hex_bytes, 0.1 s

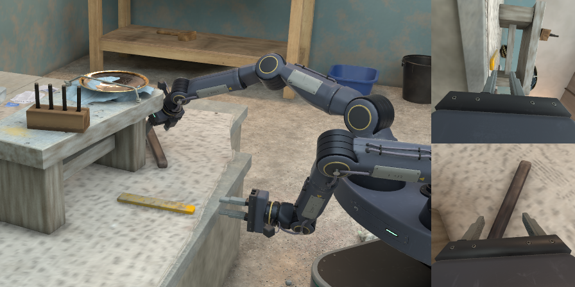R -170 814 2099, -40 79 47, 76 -1 65, 82. L 60 835 1593, -97 0 25, 0 -100 0, 26. Camera 878, 2 38 93, 100 -4 0

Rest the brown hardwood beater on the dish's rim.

7DA7F283580080080041E800800800800800800C3B
